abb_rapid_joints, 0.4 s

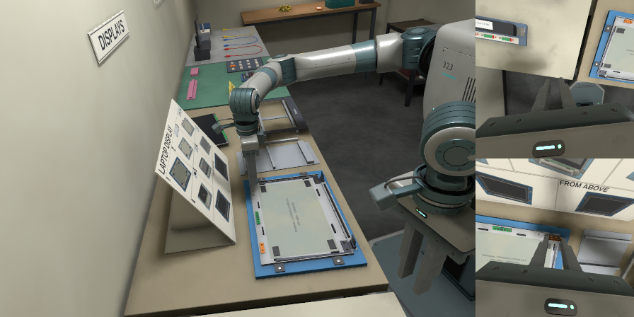R joints 82 31 -79 88 83 -96 68, 669 -174 50, -1 0 -100, -21 -98 0, 31. L joints 124 57 -118 106 -72 86 -131, 563 368 188, 0 -1 -100, 8 -100 1, 22. Torso joints 633. Base. Camera 875 619 660, -17 -82 -55, -96 27 -11
T_ROB_R: MoveAbsJ [81.7,31.1,-79.1,87.9,82.7,-96.3,67.7], vmax, fine, tool0;
T_ROB_R: g_MoveTo 31.1;
T_ROB_L: MoveAbsJ [124.1,56.5,-118.1,105.9,-72.3,86.0,-131.1], vmax, fine, tool0;
T_ROB_L: g_MoveTo 22.0;
Set_torso [632.7];
Set_base [0.0,0.0,0.0];

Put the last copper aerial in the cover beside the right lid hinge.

T_ROB_R: MoveAbsJ [81.2,26.7,-79.5,85.5,81.6,-95.3,70.1], vmax, fine, tool0;
T_ROB_R: g_MoveTo 28.1;
T_ROB_L: MoveAbsJ [124.1,56.5,-118.1,105.9,-72.2,86.0,-131.1], vmax, fine, tool0;
